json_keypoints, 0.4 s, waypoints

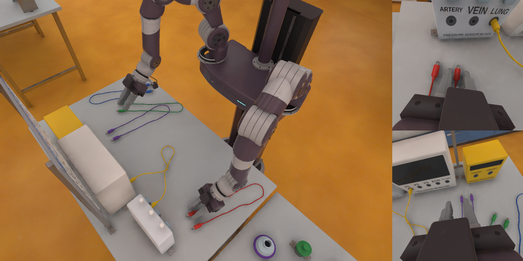R 476 -291 187, 75 0 -67, -1 -100 -1, 28. L 525 204 20, 69 -22 -69, -30 -95 0, 28. Base. Camera 745 424 966, -42 -42 -80, -73 68 2
{"right": {"points": [386.1, -291.2, 266.9, 475.8, -267.5, 187.2, 475.5, -315.0, 186.9]}, "left": {"points": [442.0, 230.2, 102.2, 518.0, 180.7, 20.0, 532.5, 226.3, 19.9]}, "base": [0.0, 0.0, 0.000]}

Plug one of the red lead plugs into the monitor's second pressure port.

{"right": {"points": [385.6, -290.9, 267.2, 475.8, -267.6, 187.9, 475.4, -315.2, 187.7]}, "left": {"points": [444.6, 230.1, 100.0, 525.1, 194.1, 18.0, 531.0, 213.2, 17.9]}, "base": [0.9, 0.4, -0.001]}
